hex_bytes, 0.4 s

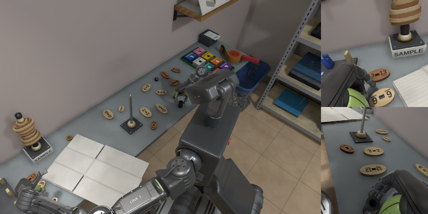R 191 1085 1021, 1 93 -38, -100 0 -3, 23, tips 16 29 124, 23 67 125, 6 67 125, -10 40 63, -21 39 57. L -485 1076 462, 14 93 35, 91 1 -42, 33, tips 15 -13 124, 15 -80 126, 7 -43 74, -10 -40 66, -21 -39 59. Base. Camera 1123, 4 74 67, 100 -6 0

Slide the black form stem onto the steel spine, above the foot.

8668327277FB80080DEB27F77EA80A80781180A8097F68028017FF7DF8068097DE800800800800800800A70800800800800800800800800800800800800800800800800800800
